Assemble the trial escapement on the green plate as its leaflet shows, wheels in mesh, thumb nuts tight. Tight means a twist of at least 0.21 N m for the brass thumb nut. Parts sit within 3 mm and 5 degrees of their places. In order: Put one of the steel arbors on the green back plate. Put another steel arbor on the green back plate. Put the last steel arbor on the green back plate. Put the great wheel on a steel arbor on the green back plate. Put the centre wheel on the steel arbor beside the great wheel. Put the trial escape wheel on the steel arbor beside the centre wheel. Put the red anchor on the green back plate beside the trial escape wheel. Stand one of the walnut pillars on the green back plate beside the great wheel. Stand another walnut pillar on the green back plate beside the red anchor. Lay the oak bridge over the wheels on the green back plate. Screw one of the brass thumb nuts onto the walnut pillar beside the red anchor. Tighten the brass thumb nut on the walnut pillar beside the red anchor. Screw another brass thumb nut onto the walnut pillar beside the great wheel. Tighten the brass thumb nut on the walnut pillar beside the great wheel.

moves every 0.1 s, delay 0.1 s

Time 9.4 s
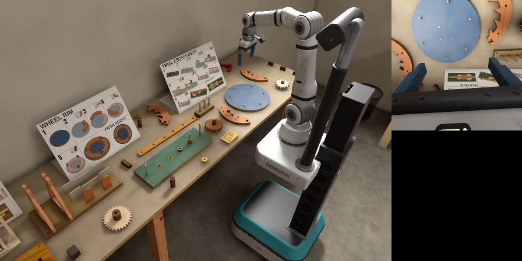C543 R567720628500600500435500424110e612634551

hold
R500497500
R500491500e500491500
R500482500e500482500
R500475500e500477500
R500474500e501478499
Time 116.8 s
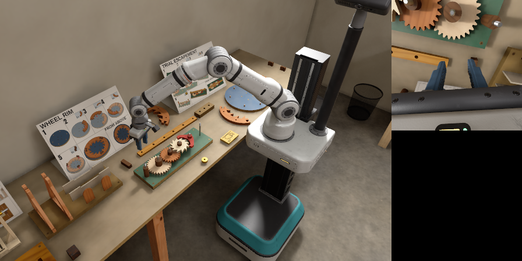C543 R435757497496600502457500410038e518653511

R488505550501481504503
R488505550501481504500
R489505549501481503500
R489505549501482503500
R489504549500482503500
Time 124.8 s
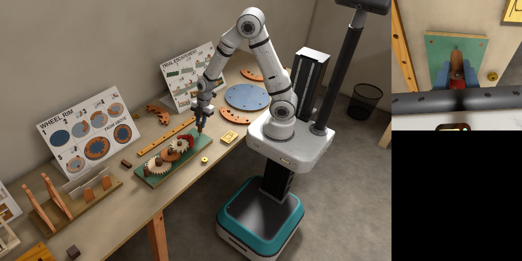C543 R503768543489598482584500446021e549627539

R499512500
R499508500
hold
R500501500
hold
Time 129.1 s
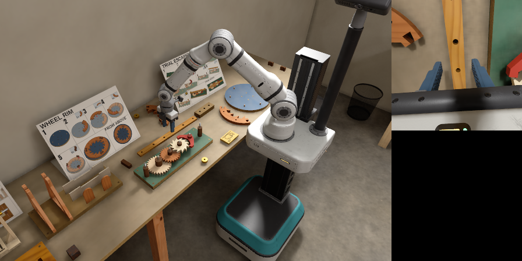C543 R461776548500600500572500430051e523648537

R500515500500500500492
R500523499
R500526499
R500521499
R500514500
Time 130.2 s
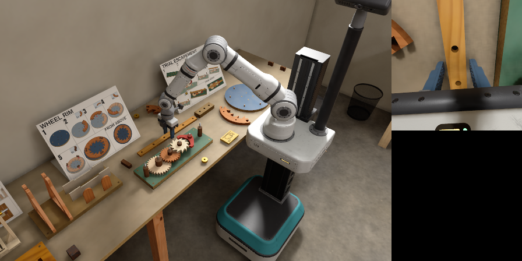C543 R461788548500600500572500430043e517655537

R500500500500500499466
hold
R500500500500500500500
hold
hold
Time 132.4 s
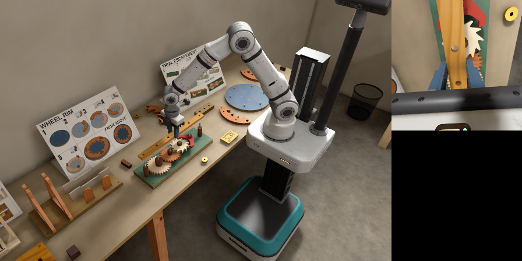C543 R471755512500600500573500432031e539632517

R501508495
R501505499
R500502500
hold
hold
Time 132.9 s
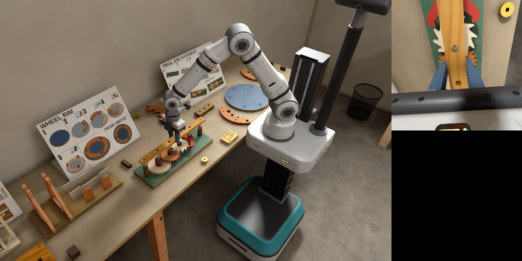C543 R471757508500600500573500432031e538633516

R500502500
R500505500
R500507500
R500507500
R500507500
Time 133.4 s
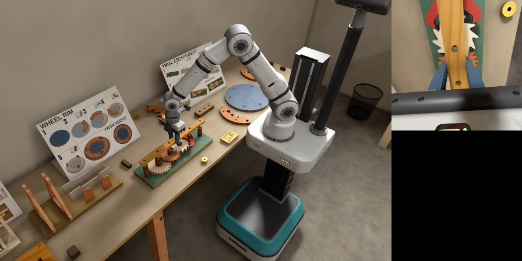C543 R471760508500600500573500432031e537634516

R500508500
R500507500
R500506501
hold
R501501500
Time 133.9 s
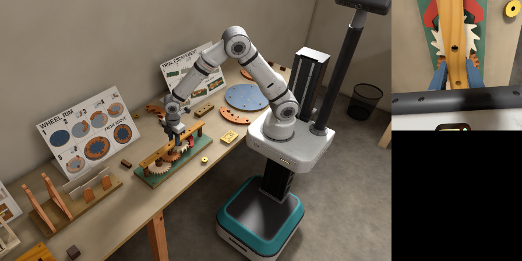C543 R471763508500600500573500432031e535636515

R501500500501500499500
hold
hold
R499500500
R499502500499500501500
R500506500
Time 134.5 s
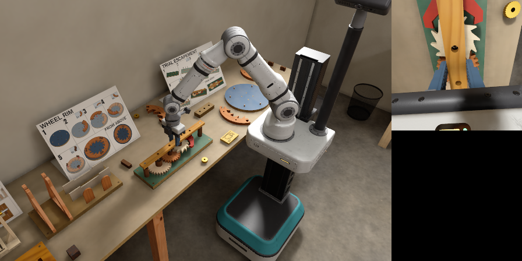C543 R471764509501600501573500432031e534636515

R501508500
R500509500
R500507500
R500504500
hold
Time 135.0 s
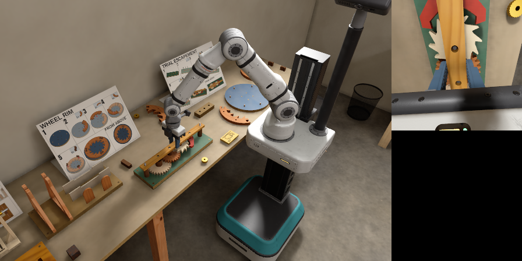C543 R471767509500600500573500432031e532638515

hold
R500501500500500500512
hold
hold
hold
hold
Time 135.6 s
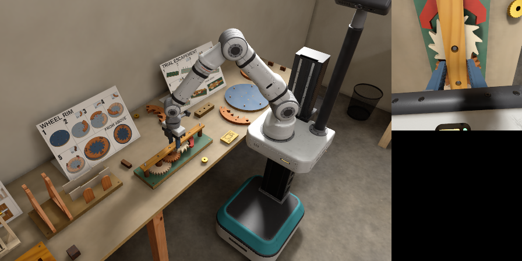C543 R471768509500600500573500432041e532638515

hold
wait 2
R500494500
R500487500
R501479500
R502476500500499500500
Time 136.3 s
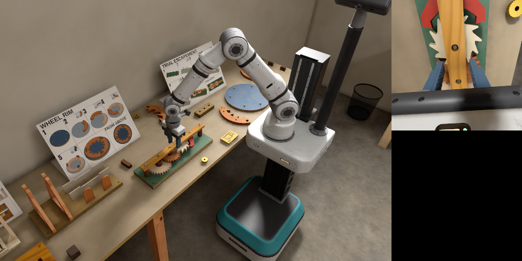C543 R471766509500600500573500432043e533637515

R507482499500497500500
R514491497500493500503
R525502495500488499500
R534508493500484500505
R539511492500482500500
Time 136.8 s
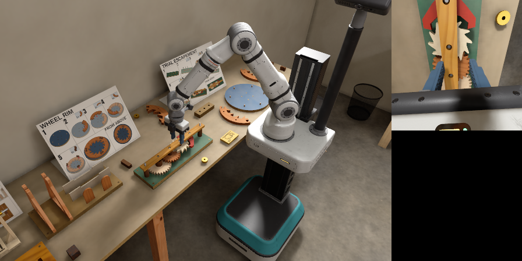C543 R475758508500600500578500437043e540632515

R540510492500482500500
R540511492500482500500
R540512492500481500504
R537515493500481500500
R532518494500482499500
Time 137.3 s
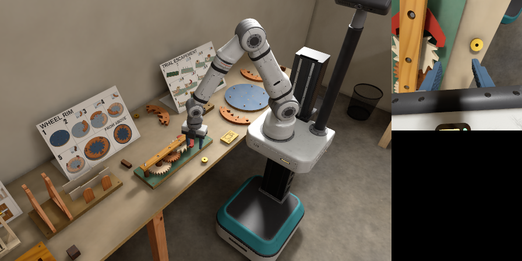C543 R495764504500600500594500465052e547627513

R523522496500484499500
R513523497500487500500
R506518499500492500500
R502511500500495500500
R501505500
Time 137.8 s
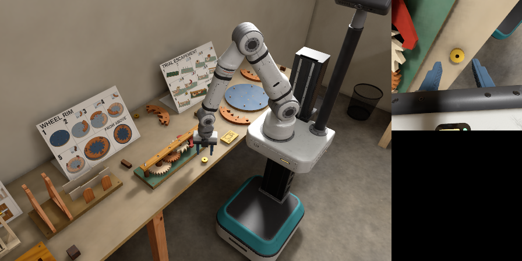C543 R508775501500600500600500494052e544630510

hold
hold
hold
R500506500499500500495
R499514500499500500491
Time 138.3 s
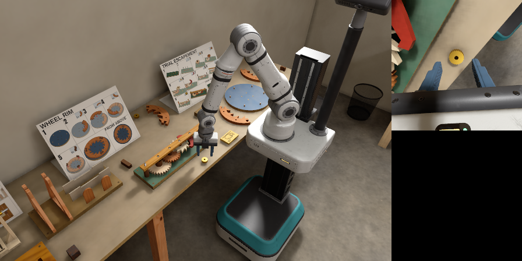C543 R508776501500600500600500496052e542631509

R499522501
R499524501
R500520500
R500513500
R500506500
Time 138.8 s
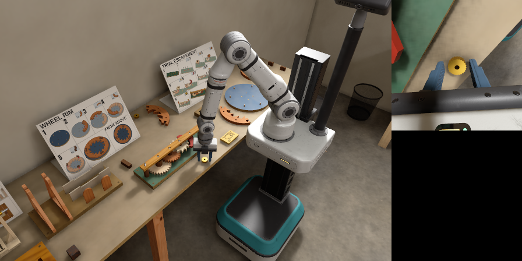C543 R508786502500600499600500496043e534637508

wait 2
R500499500500500500460
R500500500500500500460
R500500500500500500460
R500500500500500500460
hold
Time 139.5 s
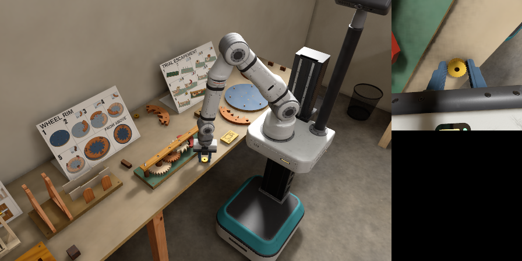C543 R508788502500600499600500496031e532639508

hold
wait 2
R500493500
R500485500
R501472501
R501461503500499500500
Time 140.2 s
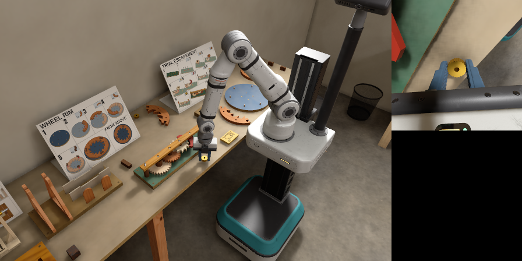C543 R508785502500600499600500496030e535637508

R499455511500495500500
R498457521500490500500
R496466531501485499500
R496476537501483499500
R495484539500482500500
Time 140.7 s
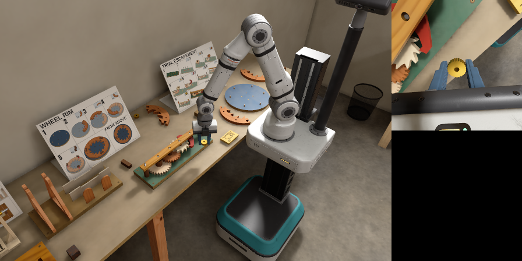C543 R507764511500600500599500512030e552624516

R495486539500481500500
R495487539501481500500
R495487538501481500500
R495487537500481500500
R496489535500483501500
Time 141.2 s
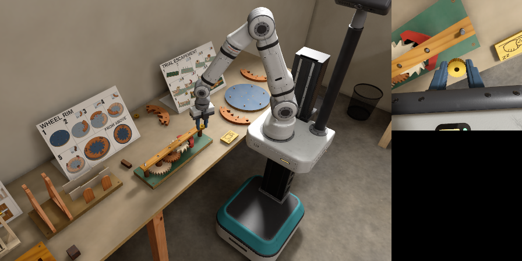C543 R504757531501600499590500544030e558622525

R496495529501486501500
R497502521501489500500
R498507511
R499508504500498500500
R500505501
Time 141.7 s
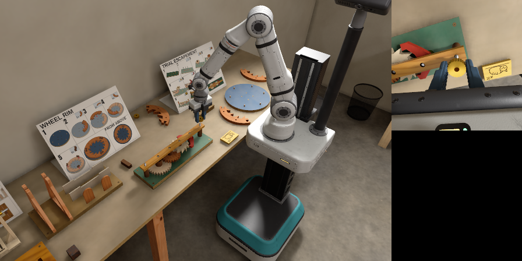C543 R503756542500600500580500560030e557622531

hold
hold
hold
R500503499
R499506500
R499508500
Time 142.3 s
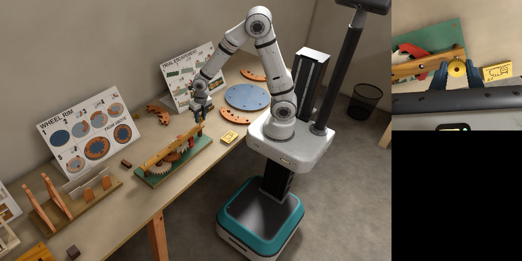C543 R503758543500600500579500561030e556623531

R499507500
R500507500
R500507500
R500507500
R500506500
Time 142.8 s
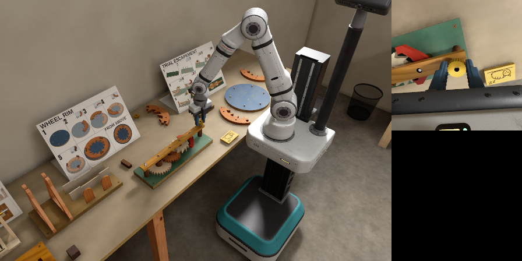C543 R503761543500600500579500561030e552625532

hold
R500502500
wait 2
R500502500500502500500
R500502500500507499500
R500502500500525499500
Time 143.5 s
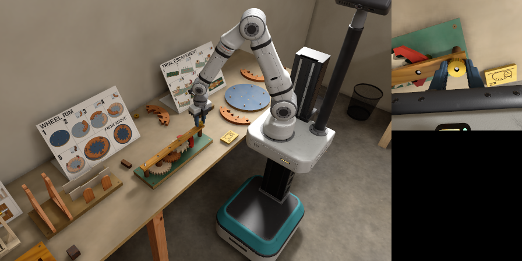C543 R503763543500600500580500560030e551625532

R500502500500545500500
R500502500500556500500
R500502500500558500500
R500502500500558500500
R499502500500559500500
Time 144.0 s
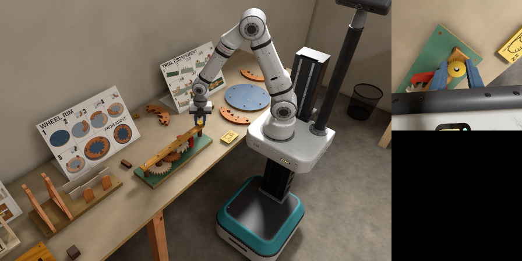C543 R503763543500600500600500491030e551625532

R499502500500559499500
R499502500500559499500
R499502500500558500500
R499502500500558500500
R499502500500559500500
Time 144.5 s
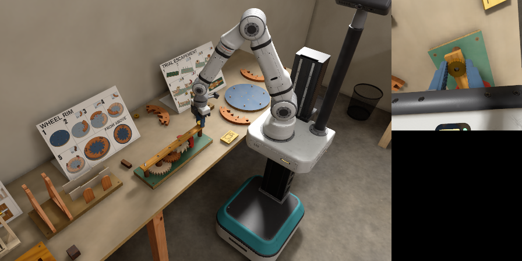C543 R503763543500600500543500410030e551625532

R499502501500559500500
R498502501500558500500
R498502501500558500500
R499502501500559500500
R499502501500559500500
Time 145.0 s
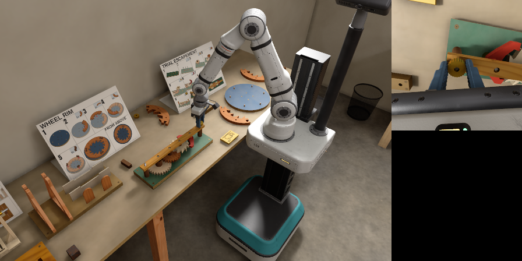C543 R503763542500600500445500416030e551625532

R499502501500558500500
R499502502500558500500
R499502502500559499500
R499502502500559499500
R500502502500558500500
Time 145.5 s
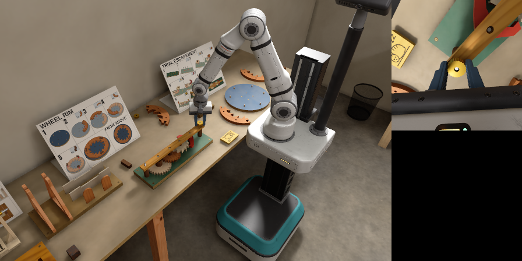C543 R503763542500600499400500505030e551625532

R500502502501558500500
R500502502501559499500
R500502501500559499500
R500502501500558500500
R500502501500554499500
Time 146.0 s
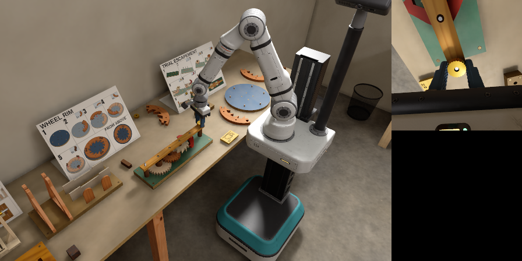C543 R503763542500600499453501588030e551625532

R500502501500536499500
hold
R500502501500503500500
hold
R500502501500500500510
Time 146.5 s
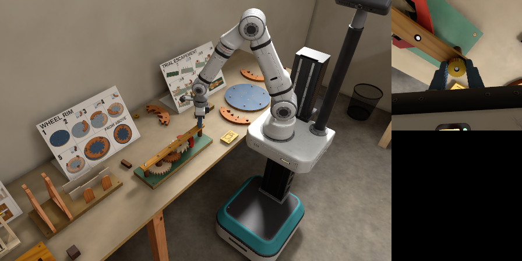C543 R502763542500600499503501600030e551625532

R500502501500498500509
R500502501500493500500
R501500500500475500500
R501499500500456500500
R500499500500445500500
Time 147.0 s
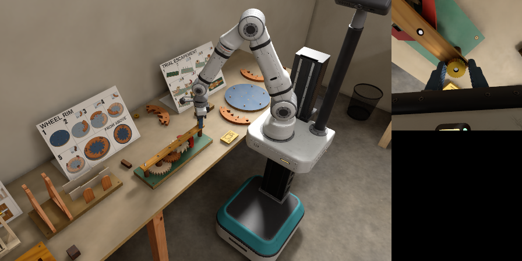C543 R503764543500600499479501598039e551626532

R499500500500443500500
R500500500500443500500
R500500500500443500500
R500500500500443500500
R500500500499443500500
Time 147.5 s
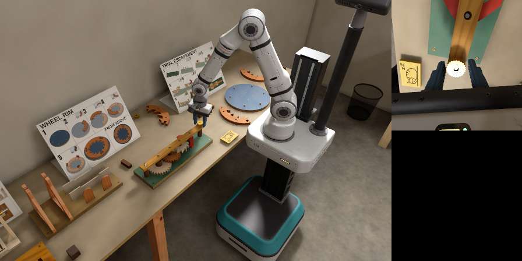C543 R503764543501600500406501534039e551626532

R500500500499443500500
R500500500500443500500
R500500500500443501500
R500500499500443500500
R500500500500443500500
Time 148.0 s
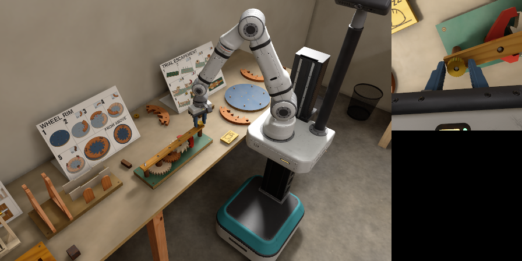C543 R503764543500600500422500437039e551626532

R500500500500443500500
R500500500499443500500
R500500500500443500500
R500500500500443500500
R500500500500443500500
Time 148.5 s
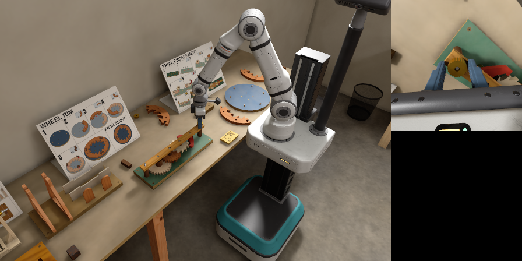C543 R502764543500600500513500401039e551626532

R500500500500443500500
R500500500500443500500
R500500500500443500500
R500499500499443500500
R500499500499443500500
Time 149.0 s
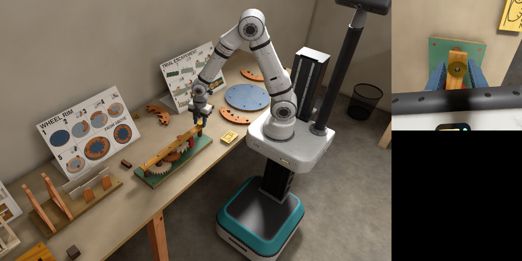C543 R502764543501600500591499459039e550626532

R500500500500443501500
R500500500500443501500
R501500500500447500500
R500500500500466500500
R500500500500486500500
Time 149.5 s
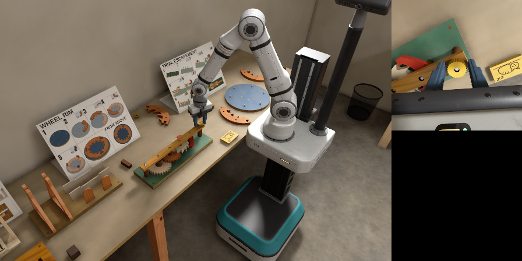C543 R503764543501600500586500552039e551626532

hold
hold
R500500500500503500481
R500500500500508500500
R500500500500526500500
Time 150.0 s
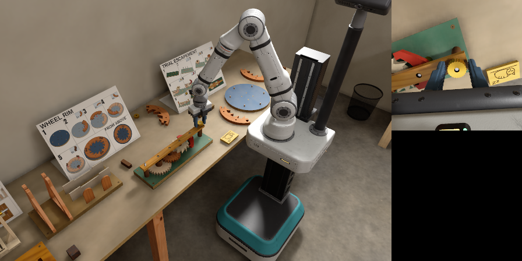C543 R503764543501600500584500554035e551626532

R500500500500544500500
R500500500500555500500
R500500500500557500500
R500500500500557500500
R499500500500557500500
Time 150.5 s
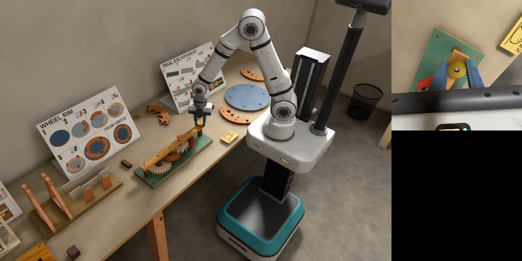C543 R503764543500600499597500475030e551626532

R499500500500557499500
R499500500500557499500
R499500500500558499500
R499500500500558500500
R499500500500557500500
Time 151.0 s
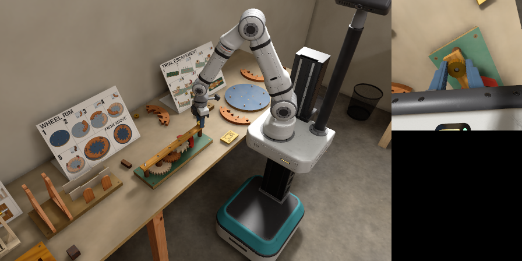C543 R503764542500600500528500404030e551626532

R499500501500557500500
R499500501500557500500
R499500501500557499500
R499500501500557499500
R499500501500557500500
